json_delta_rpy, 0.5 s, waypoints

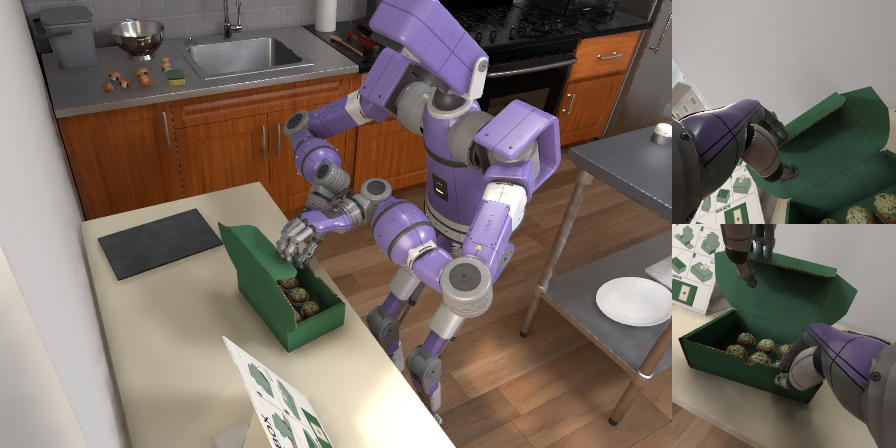R 418 -63 913, 16 37 -91, 99 -6 15, 1, tips 15 39 124, 21 55 125, 4 55 125, -13 55 122. L 503 23 1043, 66 -1 -75, -75 0 -66, 47, tips 15 -17 124, 21 -78 125, 4 -78 125, -13 -78 122. Base. Camera 950 753 1772, -49 -63 -60, -81 58 5

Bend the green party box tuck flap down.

{"right": {"position": {"x": 19.8, "y": -41.1, "z": 62.7}, "rotation": {"roll": 2.7, "pitch": 8.1, "yaw": 3.6}, "grip": 0.27, "thumb": {"thumb_x": -0.1, "thumb_y": -15.2, "thumb_z": 0.0}, "index": {"index_x": -0.1, "index_y": 14.8, "index_z": -0.1}, "middle": {"middle_x": 0.0, "middle_y": 13.4, "middle_z": -0.1}, "ring": {"ring_x": 0.0, "ring_y": 15.1, "ring_z": -0.7}}, "left": {"position": {"x": 12.2, "y": 33.8, "z": 58.7}, "rotation": {"roll": -3.8, "pitch": 15.9, "yaw": -1.1}, "grip": 0.52, "thumb": {"thumb_x": 0.1, "thumb_y": 1.2, "thumb_z": 0.0}, "index": {"index_x": 0.0, "index_y": -0.5, "index_z": 0.1}, "middle": {"middle_x": 0.0, "middle_y": -1.3, "middle_z": 0.1}, "ring": {"ring_x": 0.0, "ring_y": -1.0, "ring_z": 0.0}}, "base": {"forward": 0.1, "left": -0.2, "turn_left": 0.0}}
